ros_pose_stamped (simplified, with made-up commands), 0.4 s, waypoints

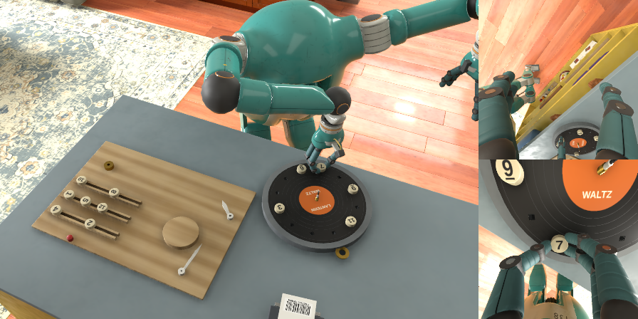R 402 -30 45, 4 -3 -100, 8 -100 3, 18, tips 0 -18 145, 12 18 146, -12 16 146. L 370 382 186, 0 0 -100, 100 -2 0, 126, tips 0 75 145, 12 -74 147, -12 -74 146. Base. Camera 1119 -456 986, -64 16 -75, 24 97 0
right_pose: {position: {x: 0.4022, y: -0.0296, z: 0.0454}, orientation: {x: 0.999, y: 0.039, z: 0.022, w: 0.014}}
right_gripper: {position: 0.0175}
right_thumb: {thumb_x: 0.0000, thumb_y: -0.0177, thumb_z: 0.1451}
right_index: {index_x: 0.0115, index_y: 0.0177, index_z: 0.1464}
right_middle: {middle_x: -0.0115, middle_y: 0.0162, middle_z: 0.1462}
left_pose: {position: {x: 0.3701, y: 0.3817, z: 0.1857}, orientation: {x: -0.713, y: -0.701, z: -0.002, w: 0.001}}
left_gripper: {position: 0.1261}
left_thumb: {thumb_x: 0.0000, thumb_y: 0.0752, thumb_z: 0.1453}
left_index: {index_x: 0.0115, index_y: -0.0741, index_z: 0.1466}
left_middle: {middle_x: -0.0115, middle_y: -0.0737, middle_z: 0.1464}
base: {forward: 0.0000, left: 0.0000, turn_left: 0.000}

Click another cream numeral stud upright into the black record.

right_pose: {position: {x: 0.4031, y: -0.0299, z: 0.0434}, orientation: {x: 0.999, y: 0.039, z: 0.022, w: 0.014}}
right_gripper: {position: 0.0026}
right_thumb: {thumb_x: 0.0000, thumb_y: -0.0099, thumb_z: 0.1422}
right_index: {index_x: 0.0115, index_y: 0.0103, index_z: 0.1436}
right_middle: {middle_x: -0.0115, middle_y: 0.0113, middle_z: 0.1446}
left_pose: {position: {x: 0.3703, y: 0.3817, z: 0.1856}, orientation: {x: -0.713, y: -0.701, z: -0.002, w: 0.001}}
left_index: {index_x: 0.0115, index_y: -0.0733, index_z: 0.1462}
left_middle: {middle_x: -0.0115, middle_y: -0.0737, middle_z: 0.1463}
